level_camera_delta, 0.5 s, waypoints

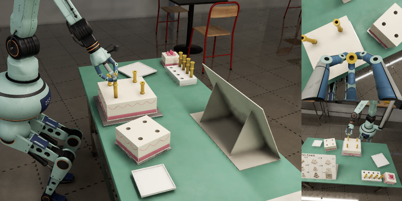R -160 578 1213, 50 87 -4, -52 27 -81, 14, tips 0 -16 146, 14 8 146, -12 6 145. Base. Camera 779, 1 50 87, 100 -1 0

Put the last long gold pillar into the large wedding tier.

R499559501500500500486t501511495i488487492m502498499
